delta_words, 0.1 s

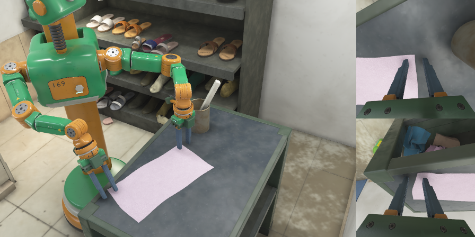R -257 862 729, 36 86 -36, 74 -3 67, 31. L -14 864 950, -2 100 -2, 74 3 67, 32. Camera 877, -3 62 79, 100 4 0

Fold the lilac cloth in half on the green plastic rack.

R left 1 down 2 tipaway 1 open 1 L right 1 down 2 near 1 tipaway 0
